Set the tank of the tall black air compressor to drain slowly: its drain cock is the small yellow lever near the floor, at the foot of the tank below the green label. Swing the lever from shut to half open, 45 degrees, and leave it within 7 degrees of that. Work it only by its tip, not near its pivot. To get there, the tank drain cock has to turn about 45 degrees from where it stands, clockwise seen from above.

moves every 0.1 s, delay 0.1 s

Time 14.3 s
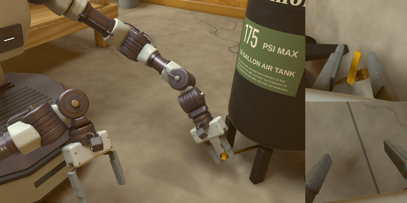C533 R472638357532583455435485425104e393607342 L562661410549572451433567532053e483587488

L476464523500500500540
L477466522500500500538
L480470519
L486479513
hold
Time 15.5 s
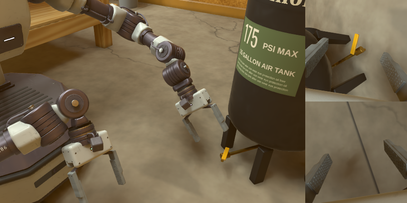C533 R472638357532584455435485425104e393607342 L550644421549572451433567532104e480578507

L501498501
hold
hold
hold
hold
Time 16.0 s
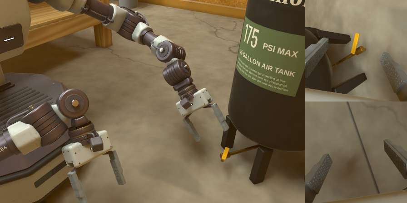C533 R472638357532583455435485425104e393607342 L551644421549572451433567532104e480578507

hold
hold
hold
hold
hold
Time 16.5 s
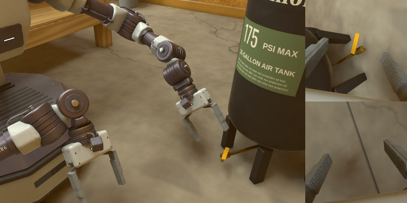C533 R472638357532583455435485425104e393607342 L551644421549572451433567532104e480578507

done
